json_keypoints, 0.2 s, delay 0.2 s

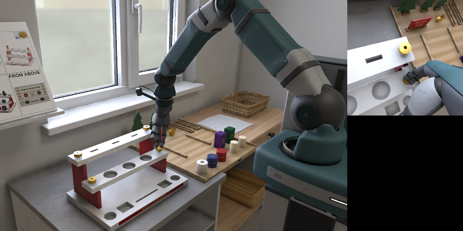R 58 -518 965, 53 27 -81, -70 -40 -59, 96, tips 15 -12 123, 23 102 125, 6 102 125. Base. Camera 763 198 1439, -70 -63 -35, -68 73 3
{"arm": {"points": [-4.8, -550.2, 1061.4, 99.1, -494.6, 999.1, 17.8, -540.6, 930.4], "thumb": [14.8, -11.9, 123.0], "index": [22.8, 101.9, 125.3], "middle": [5.6, 102.2, 125.4]}, "base": [0.0, 0.0, 0.000]}

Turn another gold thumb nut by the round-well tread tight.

{"arm": {"points": [-4.0, -523.5, 1053.6, 105.2, -570.3, 993.3, 20.0, -534.8, 923.0], "thumb": [14.8, -12.2, 123.5], "index": [23.5, 105.3, 124.5], "middle": [7.5, 120.3, 122.3]}, "base": [0.1, 0.0, 0.000]}
